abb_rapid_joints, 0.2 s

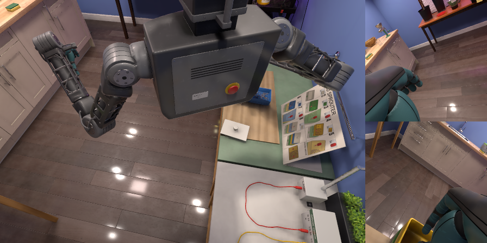R joints -42 55 11 120 81 -51 -58, 303 -333 925, 0 0 -100, 48 88 0, 4, tips 15 34 124, 16 63 125, 7 43 72, -10 40 64. L joints 3 27 36 119 43 -98 -9, 438 487 1140, 3 -8 -100, -100 -3 -3, 96, tips 15 24 117, 21 -116 117, 4 -118 119, -13 -118 115. Torso joints 671. Base. Camera -484 203 1775, 57 -15 -81, -27 -96 -2
T_ROB_R: MoveAbsJ [-41.8,54.8,11.2,119.6,80.8,-51.0,-58.2], vmax, fine, tool0;
T_ROB_R: g_MoveTo 4.0;
T_ROB_R: Set_thumb [15.0,33.9,123.7];
T_ROB_R: Set_index [15.7,62.7,124.7];
T_ROB_R: Set_middle [6.6,43.3,72.1];
T_ROB_R: Set_ring [-9.9,40.4,64.1];
T_ROB_L: MoveAbsJ [2.6,26.5,36.1,119.4,42.5,-97.8,-9.4], vmax, fine, tool0;
T_ROB_L: g_MoveTo 96.0;
T_ROB_L: Set_thumb [15.4,23.6,117.3];
T_ROB_L: Set_index [20.8,-116.5,117.3];
T_ROB_L: Set_middle [3.6,-117.6,118.9];
T_ROB_L: Set_ring [-12.8,-117.7,115.1];
Set_torso [671.2];
Set_base [0.0,0.0,0.0];

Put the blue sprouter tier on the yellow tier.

T_ROB_R: MoveAbsJ [-41.6,54.8,11.0,119.5,80.8,-51.0,-58.2], vmax, fine, tool0;
T_ROB_R: g_MoveTo 2.9;
T_ROB_R: Set_thumb [15.4,34.7,123.8];
T_ROB_R: Set_index [15.6,61.3,124.7];
T_ROB_R: Set_middle [6.6,43.3,70.6];
T_ROB_R: Set_ring [-9.9,40.5,62.6];
T_ROB_L: Set_thumb [15.5,23.8,117.2];
T_ROB_L: Set_middle [3.7,-117.9,118.6];
T_ROB_L: Set_ring [-12.7,-117.8,115.0];
